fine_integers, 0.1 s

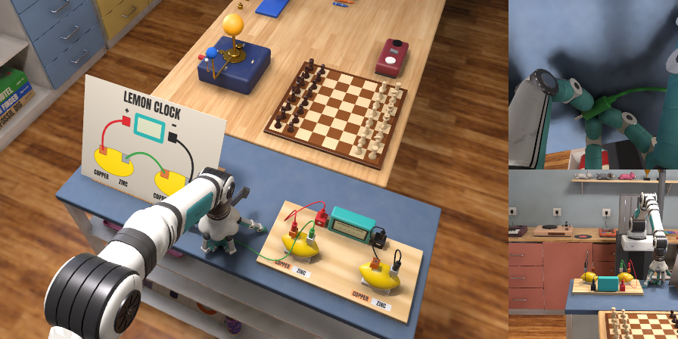R 692 45 -1, 0 0 -100, -94 -35 0, 11, tips 0 -14 132, 109 -35 132, 8 11 132, -8 11 132, -109 -35 133. Base. Camera 239 -261 1008, 55 26 -79, 42 -91 0
69227,4464,-93,-25833,17838,2,1120,0,-1357,13229,10939,-3527,13246,752,1122,13226,-779,1130,13208,-10891,-3530,13291,0,0,0

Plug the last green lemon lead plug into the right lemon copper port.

69124,4458,-399,-25859,17851,44,0,0,-657,12829,10739,-3527,13446,452,422,12826,-479,530,12808,-10820,-3512,13366,2,1,0
